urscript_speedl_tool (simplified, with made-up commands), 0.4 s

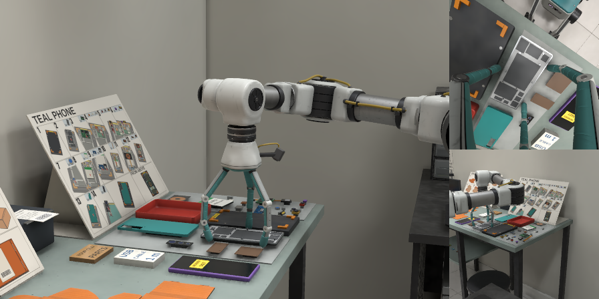R 35 459 1412, 0 100 0, -30 0 -95, 118, tips 0 -66 200, 57 32 200, -57 33 200. Base. Camera 476, 0 19 98, 100 0 0

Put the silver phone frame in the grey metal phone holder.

speedl(in_tool([-0.001, 0.000, 0.004, 0.00, 0.00, 0.00]), a=5)
rq_move(84)
set_thumb([0.000, 0.004, 0.000])
set_index([-0.004, -0.002, 0.000])
set_middle([0.005, -0.003, 0.000])
set_base([0.000, 0.000, 0.000])
